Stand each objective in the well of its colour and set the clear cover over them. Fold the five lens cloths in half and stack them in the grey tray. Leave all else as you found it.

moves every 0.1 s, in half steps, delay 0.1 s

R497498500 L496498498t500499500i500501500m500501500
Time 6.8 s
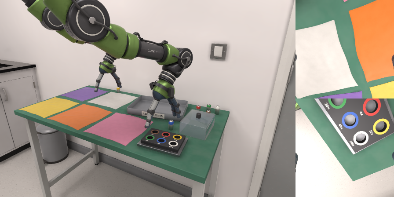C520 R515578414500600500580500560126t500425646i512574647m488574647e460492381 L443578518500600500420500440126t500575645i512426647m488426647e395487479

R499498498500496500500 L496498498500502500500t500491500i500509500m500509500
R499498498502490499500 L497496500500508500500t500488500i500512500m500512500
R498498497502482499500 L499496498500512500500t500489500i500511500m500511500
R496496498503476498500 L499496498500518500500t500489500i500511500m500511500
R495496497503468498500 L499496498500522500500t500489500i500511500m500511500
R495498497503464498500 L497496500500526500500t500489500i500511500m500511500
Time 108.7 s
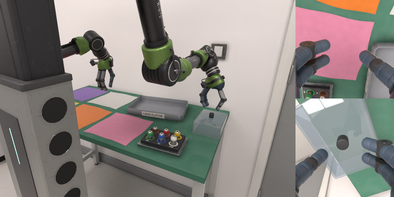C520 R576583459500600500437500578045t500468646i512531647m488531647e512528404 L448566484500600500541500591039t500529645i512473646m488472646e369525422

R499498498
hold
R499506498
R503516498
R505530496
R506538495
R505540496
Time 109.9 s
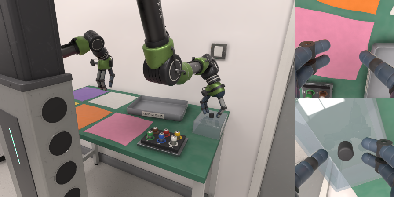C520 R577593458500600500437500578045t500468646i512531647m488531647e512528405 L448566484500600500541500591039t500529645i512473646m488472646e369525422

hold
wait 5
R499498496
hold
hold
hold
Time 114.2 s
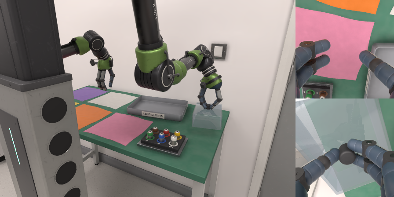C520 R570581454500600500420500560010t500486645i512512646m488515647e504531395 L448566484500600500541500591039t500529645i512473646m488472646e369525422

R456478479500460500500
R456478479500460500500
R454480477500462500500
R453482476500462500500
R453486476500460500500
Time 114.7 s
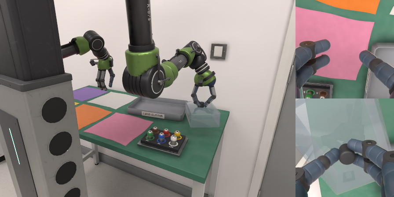C520 R560577450500600500406500535010t500486644i512512646m488515647e496533385 L448566484500600500541500591039t500529645i512473646m488472646e369525422

R452488474500460500500
R451488473500460500500
R447490471501460502500
R445494469501460502500
R445496469501460502500
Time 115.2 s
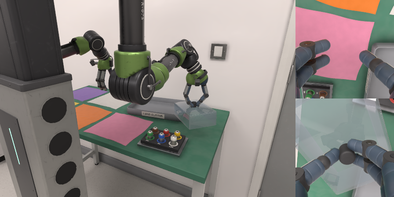C520 R550575445500600500400500506010t500486644i512512646m488515647e488533373 L448566484500600500541500591039t500529645i512473646m488472646e369525422

R446498466500462500500
R446498466500462500500
R446498466500460500500
R445498469500460500500t500519492
R445498469500460500500
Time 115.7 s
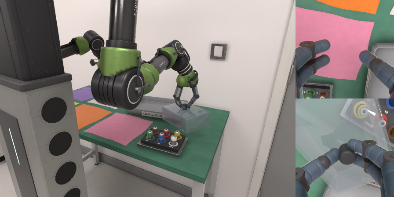C520 R539575438500600500403500477010t500486645i512512646m488515647e481530358 L448566484500600500541500591039t500529645i512473646m488472646e369525422

R445498469500460500500
R444498468501460502500
R447498468501462502500
R448498470501462502500
R451500470500464500500
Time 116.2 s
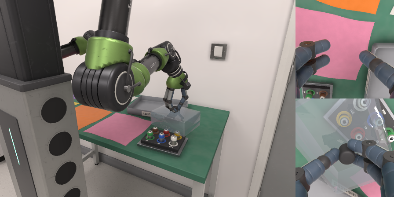C520 R527575432500600500413500451010t500486645i512512646m488515647e477524344 L448566484500600500541500591039t500529645i512473646m488472646e369525422

R453500473500466500500
R457502475500470500500
R464510480501474502500
R469524483501478502500
R479536489501486502500
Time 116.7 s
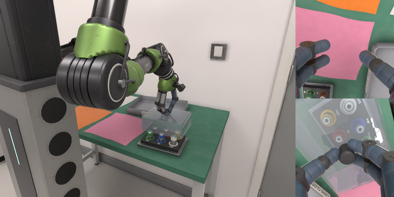C520 R519577427500600500426500433010t500486645i512512646m488515647e476519334 L448566484500600500541500591039t500529645i512473646m488472646e369525422

R487542493500492500500
R495542497
R499536498
R500524500
R500512500
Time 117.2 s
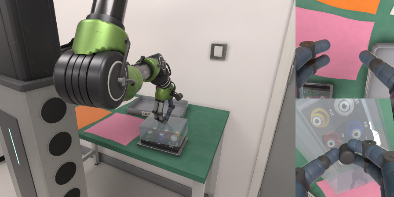C520 R517585426500600500428500430010t500486645i512512646m488515647e476518333 L448566484500600500541500591039t500529645i512472646m488472646e369525422

hold
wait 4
R501500502
hold
hold
hold
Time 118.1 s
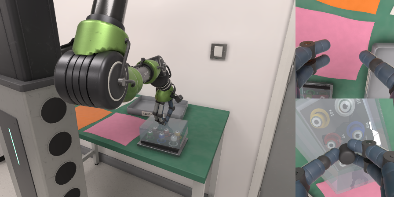C520 R518586426500600500428500430010t500486645i512512646m488515647e476518333 L448566484500600500541500591039t500529645i512473646m488472646e369525422

R499500498501500504500
R502500499502500509500
R502504499502500509500
R502506499
R500508500
R500508500
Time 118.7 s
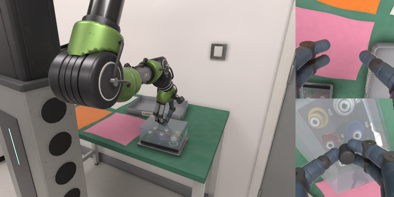C520 R518587426496600501428497430010t500486645i512512646m488515647e473519335 L448566484500600500541500591039t500529645i512473646m488472646e369525422

R500508500
R500510500
R500510500
R500510500
R500508500
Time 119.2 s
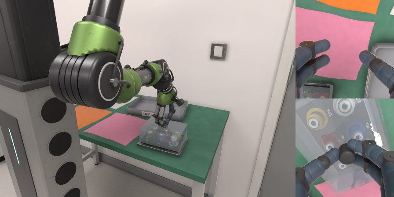C520 R518589426496600501428498430010t500486645i512512646m488515647e473519335 L448566484500600500541500591039t500529645i512473646m488472646e369525422

R500508500
R500506500
hold
R499502498
hold
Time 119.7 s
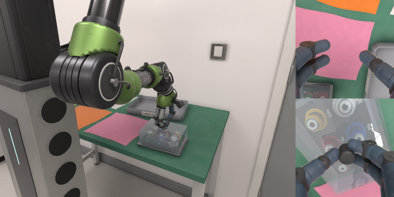C520 R518591426496600501428498430010t500486645i512512646m488515647e473519336 L448566484500600500541500591039t500529645i512473646m488472646e369525422

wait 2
R500500500t500514494i500488495m500485494
Rt500505498i500496498m500495498
Rt500499500i500501500m500501500
Rt500498500i500502500m500502500
Rt500497500i500503500m500503500
Rt500496500i500504500m500504500
Rt500488500i500514500m500512499
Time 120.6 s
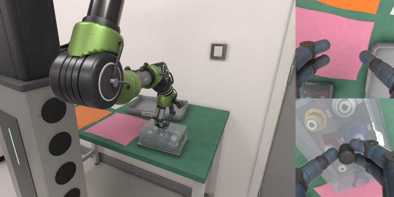C520 R518591426496600501428498430018t500482645i512516647m488518647e473519336 L448566484500600500541500591039t500529645i512473646m488472646e369525422

Rt500487500i500515500m500513499
Rt500487500i500511500m500509500
Rt500491500m500504500
Rt500494500
hold
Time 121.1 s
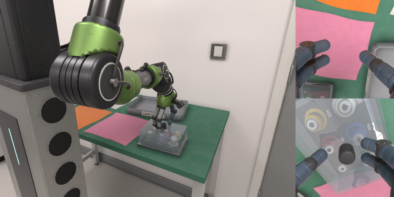C520 R518591426496600501428498430047t500466645i512530647m488530647e473519336 L448566484500600500541500591039t500529645i512473646m488472646e369525422

Rt500500501
Rt500502500
hold
Rt500503500
hold
R497492500t500498500i500503500m500503500 L499504498t500506500i500494500m500495500
R497476500500498497500 L498516497
R494458505499494496500t500498500 L497528492500502500500i500496500
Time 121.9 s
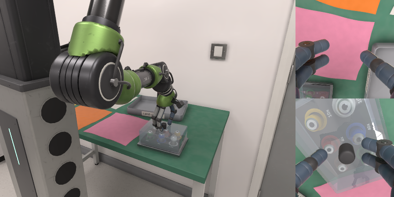C520 R518590426496600501428498430049t500466645i512532647m488532647e473519335 L448567484500600500541500591047t500533645i512469646m488469646e369525422

R483446514499490493500 L494540489
R462452530498486494500 L493550485501504502500
R438470551499482496500 L492558483501506502500
R419488569500480497500 L492566483
R408500577500478500500 L491572482500506500500
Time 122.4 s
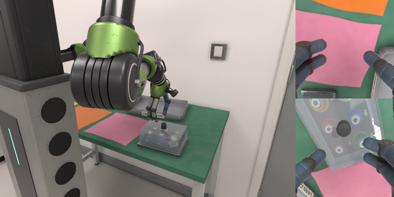C520 R509582433500600500436500423050t500465645i512533647m488533647e488520334 L447577481499600500544500590049t500534645i512468646m488468646e365523422

R403502581500478500500 L491576482502506499500
R400502583498478501500 L490574480502506499500
R407514576498478501500 L491570482502506499500
R421538562500482503500 L491564482499504498500
R445562543501486502500 L493560485499504498500
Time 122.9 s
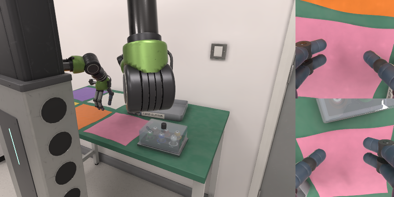C520 R490584449501600500449500414050t500465645i512533647m488533647e501528350 L445593477500600501547500588050t500534645i512468646m488468646e362522422

R470578523 L496554488
R489582509 L497550492500502500500
R499578498 L499544496
R500570497 L498540497
R500560500 L499534498
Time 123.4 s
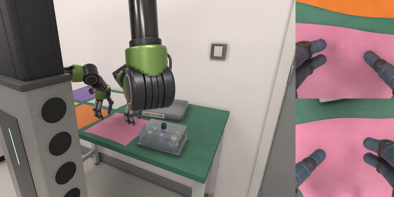C520 R486600452500600500452500413050t500465645i512533647m488533647e501529355 L444603475500600500549500587050t500534645i512468646m488468646e362522423

R500548500 L500528500
R499538498 L500524500
R500526497 L500518500
hold
R500506500
